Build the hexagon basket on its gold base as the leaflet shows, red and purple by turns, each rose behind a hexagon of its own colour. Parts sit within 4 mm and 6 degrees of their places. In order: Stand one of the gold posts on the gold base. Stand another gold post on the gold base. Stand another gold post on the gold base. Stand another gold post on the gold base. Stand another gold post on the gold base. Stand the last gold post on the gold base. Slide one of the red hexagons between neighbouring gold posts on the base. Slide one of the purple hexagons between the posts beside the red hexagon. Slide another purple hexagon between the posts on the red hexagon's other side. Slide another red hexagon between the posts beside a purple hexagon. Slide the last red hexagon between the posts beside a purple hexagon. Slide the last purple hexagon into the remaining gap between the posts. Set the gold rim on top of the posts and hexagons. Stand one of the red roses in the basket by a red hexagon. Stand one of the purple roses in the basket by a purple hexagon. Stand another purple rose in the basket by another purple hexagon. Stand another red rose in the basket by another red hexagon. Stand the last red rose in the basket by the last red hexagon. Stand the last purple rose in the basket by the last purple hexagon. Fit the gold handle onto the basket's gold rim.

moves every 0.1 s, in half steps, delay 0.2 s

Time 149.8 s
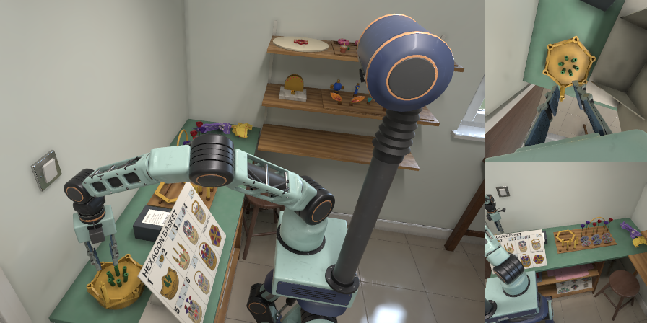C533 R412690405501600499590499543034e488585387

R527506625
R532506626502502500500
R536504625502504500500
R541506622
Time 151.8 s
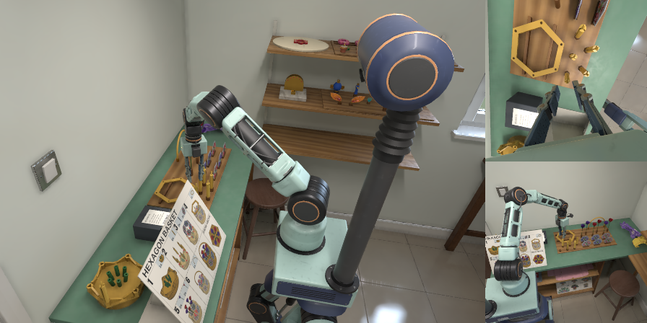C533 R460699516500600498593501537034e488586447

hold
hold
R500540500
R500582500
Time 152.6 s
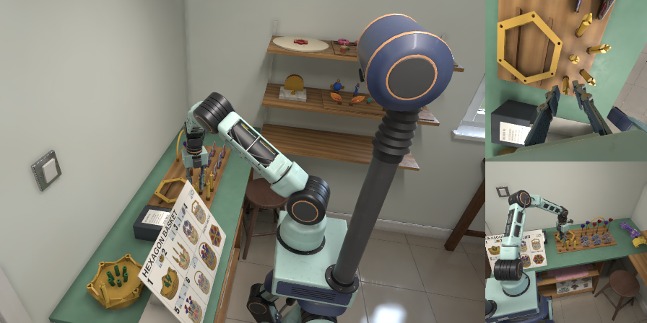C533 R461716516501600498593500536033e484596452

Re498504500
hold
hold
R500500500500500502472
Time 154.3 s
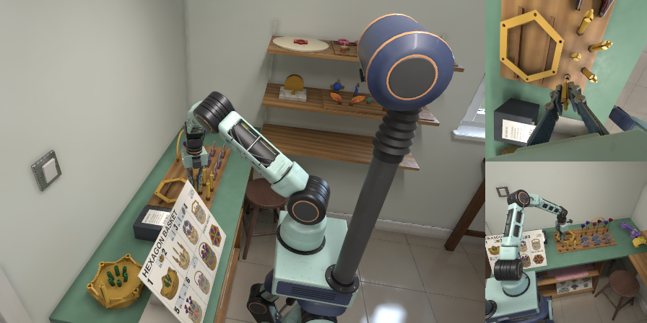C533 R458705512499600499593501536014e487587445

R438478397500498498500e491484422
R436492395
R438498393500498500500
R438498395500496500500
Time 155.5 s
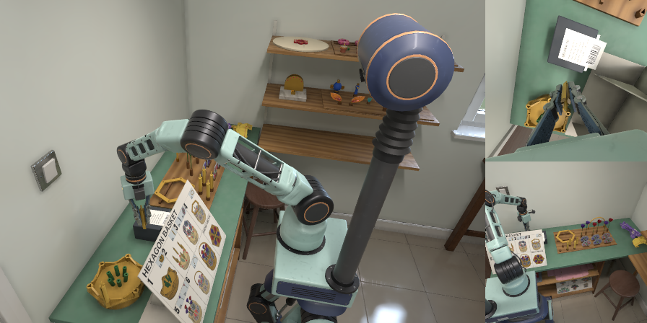C533 R420698445501600499591499541014e483586403

R438500393
R438500395498498502500
R438500397498498502500
R441502400e483548467
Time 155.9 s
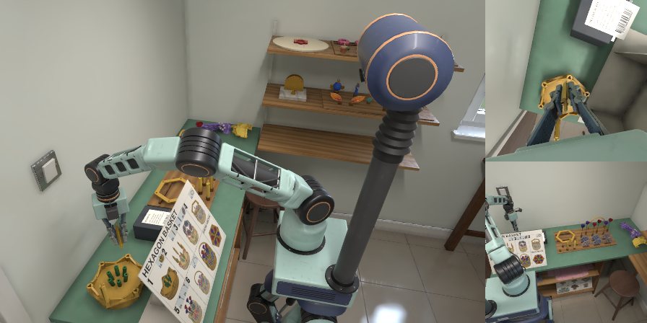C533 R406698422502600500590499543014e480593394

R445512410
R455524426500498502500
R468534450
R481542467
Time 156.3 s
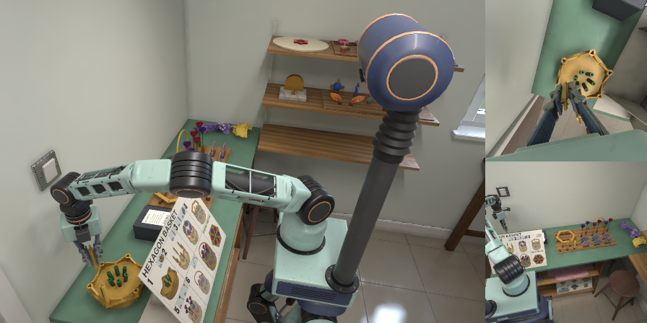C533 R395701402502600500590498543014e476604389

R491538486
R497526497498500500500
hold
R500504502
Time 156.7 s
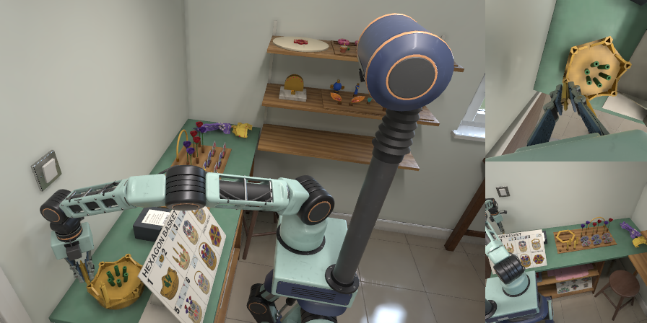C533 R392708398501600500590499544014e474610388

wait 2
R500500500
R500502500
R500504500
R500508500
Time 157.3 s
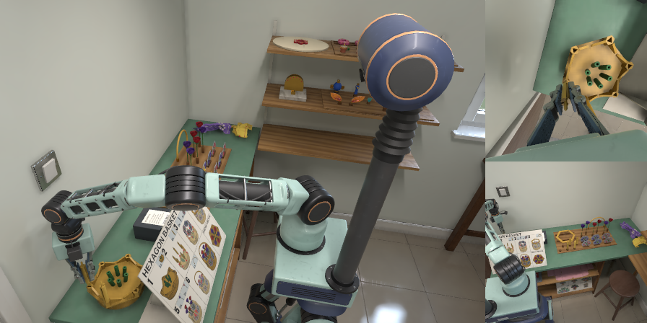C533 R392709398501600500590499544014e474611388

R500510500
R500512500
R500512500
R500512500
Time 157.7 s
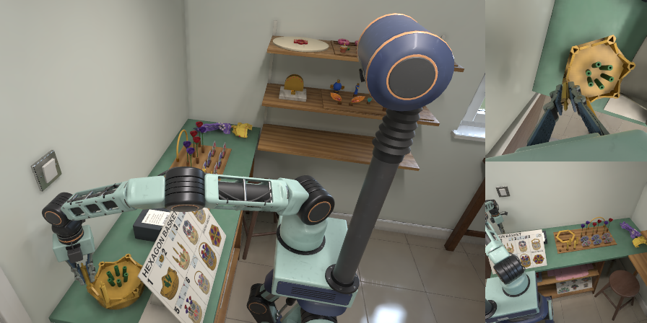C533 R392711398501600500590499544014e473612388

R500510500
R500510500
R500512500
R500510500
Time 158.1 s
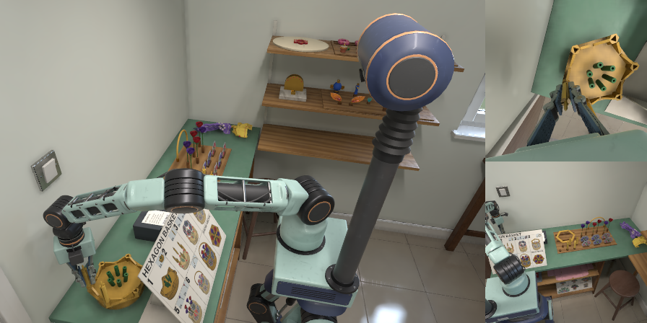C533 R392713398501600499590499544014e473613388

hold
hold
R500502500500500500515
hold
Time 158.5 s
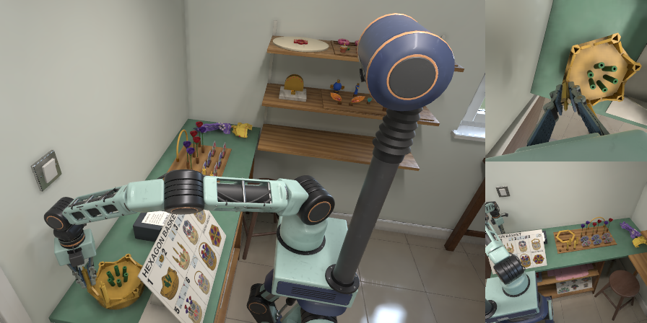C533 R392714398501600500590499544014e473613388

hold
hold
hold
hold
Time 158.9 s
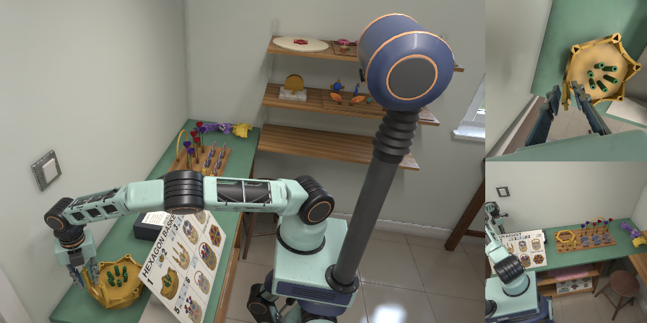C533 R392714398501600500590499544030e473614388

R500472500
R500442500
R500414500
R503402505500500500504
R517406529500496498500e522446507
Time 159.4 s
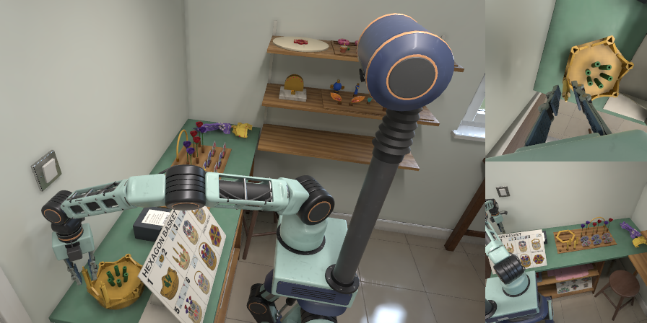C533 R392704398501600499590500544030e475608389

R533422556499492496500e524442517
R547456582497488495500e521446528
R557488600497484495500e514454538
R561506610496480493500e510464545
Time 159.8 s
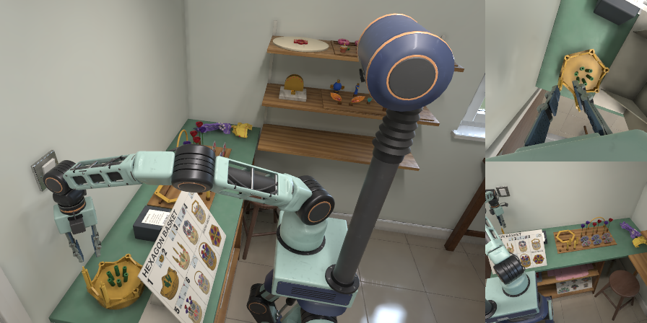C533 R399687409502600498587499549034e480595392

R560508606494476491500e503476551
R562508607494474491500
R562510607494474491500
R560508606494472489500
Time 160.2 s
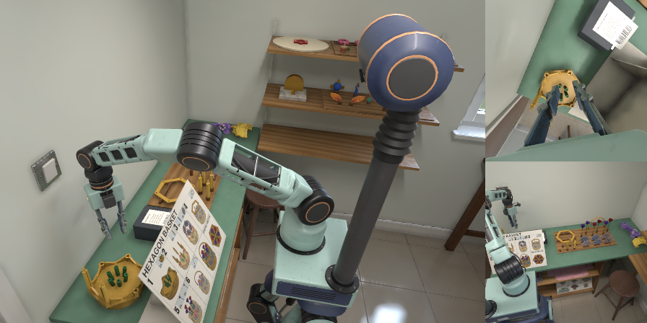C533 R412689433507600495577498563034e481588403

R560508608494470489500
R562510607494470489500
R562510607494470489500e496508558
R560510606494470491500e494514557
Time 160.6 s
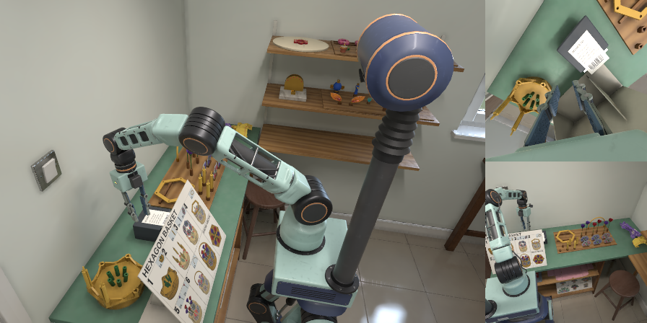C533 R425691456516598492561497579034e481587417

R560508608494470491500
R562508607494470491500
R562510605496472491500
R560510606496474491500
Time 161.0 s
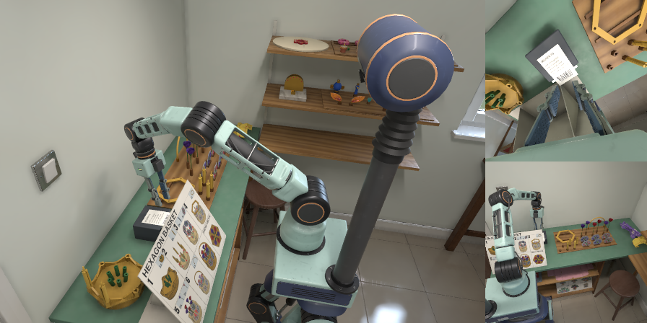C533 R438693479524597491542498591034e481590431

R560510606496476491500
R560510606496478493500
R559508602497480495500e505528560
R553506593497486497500
